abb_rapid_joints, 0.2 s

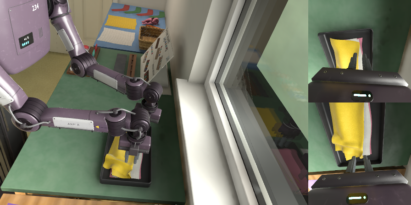R joints 29 -7 -9 70 -9 -101 -83, 575 -105 92, -3 -1 -100, 97 22 -3, 23. L joints 30 -8 -17 67 17 -101 -82, 570 79 87, -6 0 -100, 99 9 -6, 16. Torso joints 795. Base. Camera 693 -688 846, -10 78 -61, 96 25 16
T_ROB_R: MoveAbsJ [28.5,-7.0,-9.4,70.1,-8.6,-101.2,-82.9], vmax, fine, tool0;
T_ROB_R: g_MoveTo 22.9;
T_ROB_L: MoveAbsJ [30.0,-8.1,-17.5,66.9,16.6,-101.3,-82.5], vmax, fine, tool0;
T_ROB_L: g_MoveTo 15.9;
Set_torso [795.4];
Set_base [0.0,0.0,0.0];

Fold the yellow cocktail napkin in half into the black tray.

T_ROB_R: MoveAbsJ [26.5,-6.7,-8.6,73.1,-12.3,-101.8,-87.3], vmax, fine, tool0;
T_ROB_R: g_MoveTo 24.1;
T_ROB_L: MoveAbsJ [26.5,-6.3,-19.6,73.6,17.6,-101.9,-81.3], vmax, fine, tool0;
T_ROB_L: g_MoveTo 18.9;
